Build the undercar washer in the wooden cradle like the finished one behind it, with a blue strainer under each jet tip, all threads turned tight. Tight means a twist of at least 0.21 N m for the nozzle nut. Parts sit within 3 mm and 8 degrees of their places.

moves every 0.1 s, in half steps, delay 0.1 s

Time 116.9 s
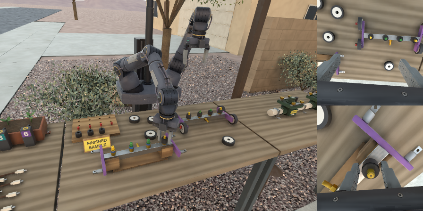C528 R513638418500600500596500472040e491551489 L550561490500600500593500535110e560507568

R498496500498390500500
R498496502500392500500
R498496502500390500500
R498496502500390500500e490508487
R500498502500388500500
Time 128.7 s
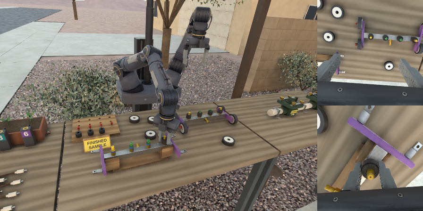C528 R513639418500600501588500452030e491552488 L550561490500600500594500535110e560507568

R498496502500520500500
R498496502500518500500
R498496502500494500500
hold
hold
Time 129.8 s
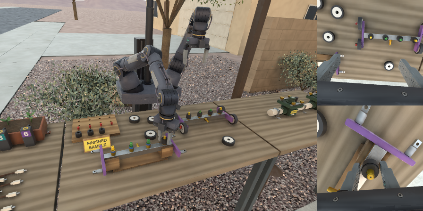C528 R513639418500600500585500448042e491551489 L550561490500600500594500535110e560507568

R498492502
R498484500
R496470503498498500500
R489454506498494500500
R473444512500486500504
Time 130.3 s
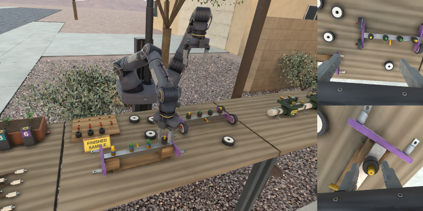C528 R513634418500600499586500449042e491550489 L550561490500600500594500535110e560507568

R454446521502476500500
R439456527500470500500
R429466528500468500500
R421476529500466500500
R422482531500464500500
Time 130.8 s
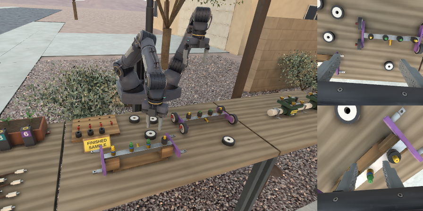C528 R498623424501600500596499472046e483535495 L549561490500600500594500535110e560507568

R420486534500464502500
R422492533500466502500e463472511
R420494532500464500500e459474508
R420496532500464500500
R422500531500466502500
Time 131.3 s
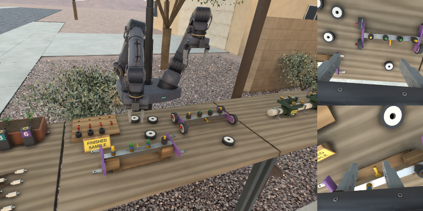C528 R476621432501600499600499506046e469523500 L549561490500600500594500535110e560507567

R420504534500464502500
R422506533500464500500
R422510531500466500500
R422514531500464500500
R422518531500464500500
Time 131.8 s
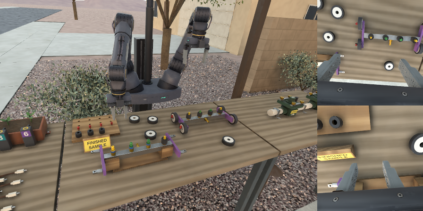C528 R454624441501600500592500539046e454516504 L549561490500600500594500535110e560507567

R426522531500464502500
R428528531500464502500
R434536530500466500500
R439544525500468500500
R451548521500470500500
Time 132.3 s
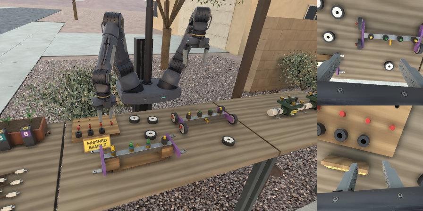C528 R435633448501600500574500567046e440515504 L549561490500600500594500535110e560507567

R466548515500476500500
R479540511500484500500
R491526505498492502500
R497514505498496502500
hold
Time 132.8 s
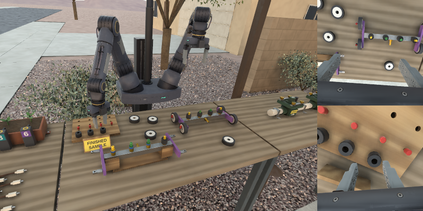C528 R428645451500600500562500579046e435520497 L549561490500600500594500535110e560507567

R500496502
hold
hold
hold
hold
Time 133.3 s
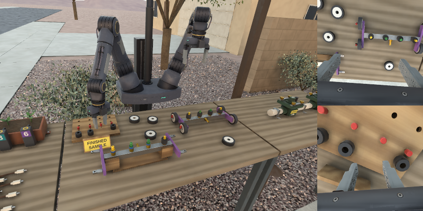C528 R428645451500600499562501579046e435520497 L549561490500600500594500535110e560507567

R502496502
hold
R502496502
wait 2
R509488509
R523480519
R539476533
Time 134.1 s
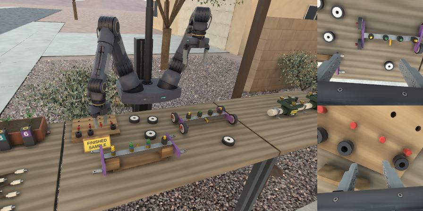C528 R429644452500600500562501579046e436520498 L549561490500600500594500535110e560507567

R550480539e527488516
R546496536e529498502
R537510531e524508486
R521514521e517512479
R512512512e513516478
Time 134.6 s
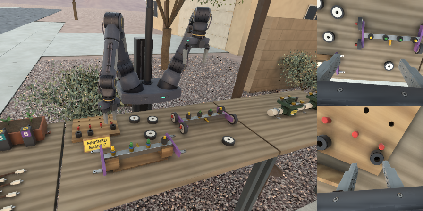C528 R440643460500600499562501579046e441516503 L549561490500600500594500535110e560507567

Re507514479
R503498504
hold
hold
R500502502
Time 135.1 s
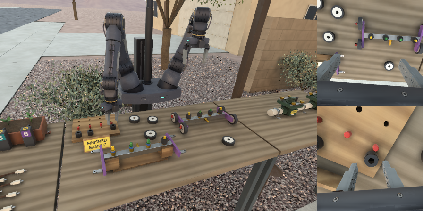C528 R441645462500600499562501579046e442516502 L549561490500600500594500535110e560507567

R500512502
R501522504
R499528504
R498528502500500498500
R500524502
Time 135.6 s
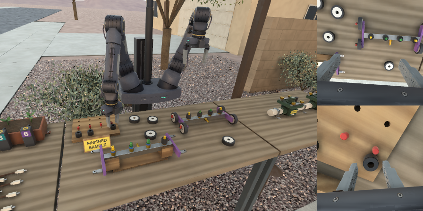C528 R441650462500600500562501579046e443519498 L549561490500600500594500535110e560507567

R500516502500500500500
R500506502
R500500502
hold
hold
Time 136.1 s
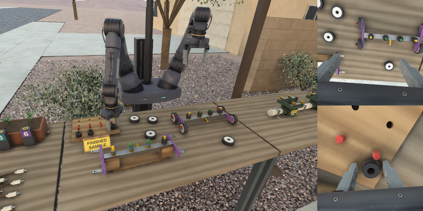C528 R441655462500600500562500579046e443522494 L549561490500600500594500535110e560507567

R500496500500500500460
R500496500500500500460
R500496502500500500460
R500496502500500500460
R500496502500500500469
hold
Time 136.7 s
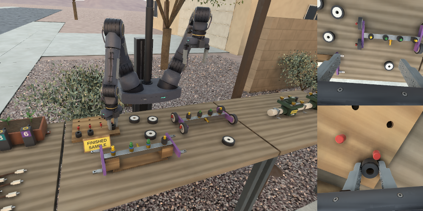C528 R441655462500600500562500579031e443522494 L549561490500600500594500535110e560507567

R500494502
R500486502
R502474500500498500500
R509454493500492500500
R518436483500486500500
R534428471500480500500
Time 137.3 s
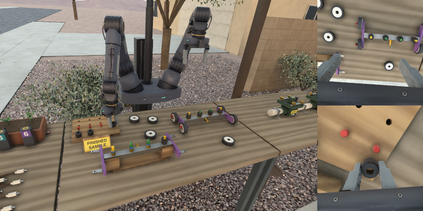C528 R443648461501600500558500581031e442519498 L549561490500600500594500535110e560507567

R548428457500474500500
R559438445500470500500e528504496
R568446436500466500500
R570458435500468500500
R571464433498468500500
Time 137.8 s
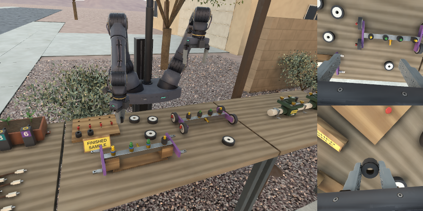C528 R458632446500600501535499594031e446516503 L549561490500600500594500535110e560507567

R573470429498468500500
R575474429500468500500
R573478431500470498500
R577482428498468498500
R571488431498470500500
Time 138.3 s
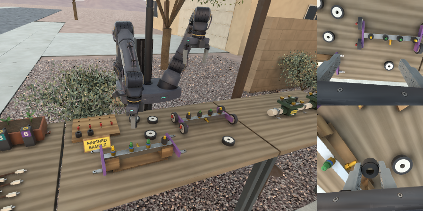C528 R478625427500600501505499600031e455524493 L549561490500600500594500535110e560507567

R566494436498472500500
R557500445498478498500
R546506457498484498500
R529506474500490500500
R516504486500494500500
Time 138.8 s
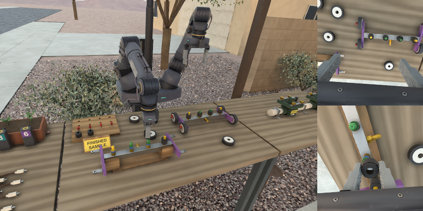C528 R493626412500600500483500599031e464540482 L549561490500600500594500535110e560507568

R507502493
hold
hold
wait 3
R498500502
R498506502
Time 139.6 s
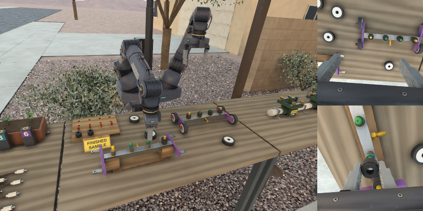C528 R495627410500600500482500598031e466543480 L549561490500600500594500535110e560507568

R498508502
R498508502
R498508502
R500508500
R500508500
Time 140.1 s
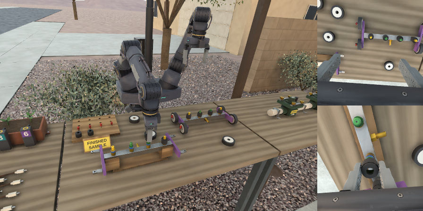C528 R495630410500600500482500598031e466544479 L549561490500600500594500535110e560507568

R500506502
R499506504
R498508502
R500508502
R500508502
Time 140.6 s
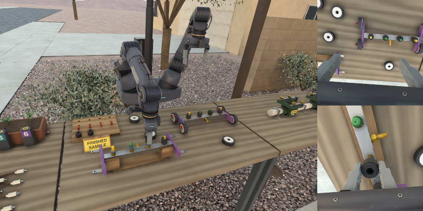C528 R494633410500600500482500598031e466545479 L549561490500600500594500535110e560507568

R500508502e510514499
R500508502
R500506502
R498506500
R498504502
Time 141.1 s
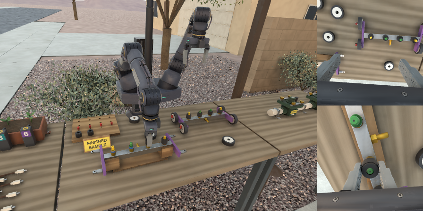C528 R495636410500600500482500598031e468546479 L549561490500600500594500535110e560507568

R500500502
hold
hold
R500498502500548500500
R500498502500594500500
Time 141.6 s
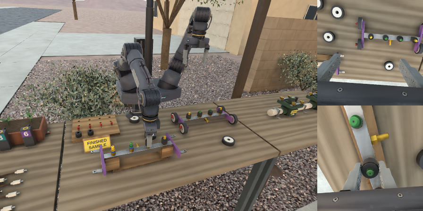C528 R495637410500600500487500599031e468547478 L549561490500600500594500535110e560507568

R500498502500608500500
R500498502500612500500
R500498502500610500500
R500498502500612500500
R500498502500610500500
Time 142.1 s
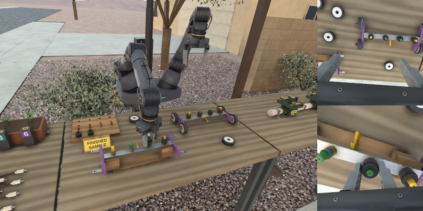C528 R495637410500600500578500562031e472547480 L549561490500600500594500535110e560507568

R500498502500610500500e529518504
R500498502500612500500
R500498502500610500500
R500498502500612500500
R500498502500608500500
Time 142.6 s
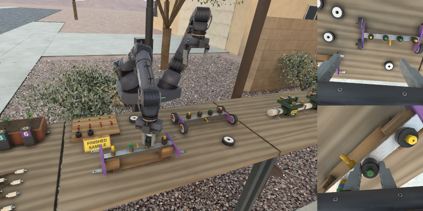C528 R494637410500600500593500463031e478548482 L549561490500600500594500535110e560507568

R500498502500610500500
R500498502500610500500
R500498502500612498500e525522503
R502498502500604498510
R502498502500564500509
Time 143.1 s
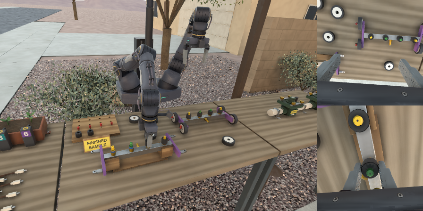C528 R494637410500600500515500401031e484550484 L549561490500600500594500535110e560507568

R502498502500522500500
hold
hold
hold
R496496501500492500500
